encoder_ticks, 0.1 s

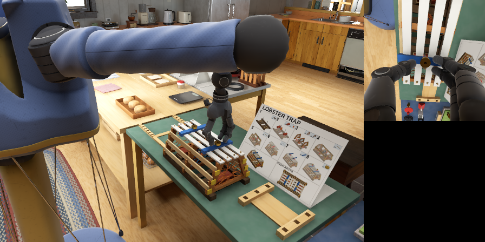R joints 105 49 -114 125 -74 0 150, 628 -265 987, 2 1 -100, 97 23 2, 38, tips 0 -31 177, 15 30 178, -15 30 178. Torso joints 773. Camera 96 -1127 1575, 35 82 -45, 92 -39 1
3248,2606,748,3468,1210,2044,3760,38,0,-31,177,15,30,178,-15,30,178,773

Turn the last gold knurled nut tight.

3296,2602,728,3477,1215,2076,3770,71,0,-49,177,15,49,178,-15,48,178,773
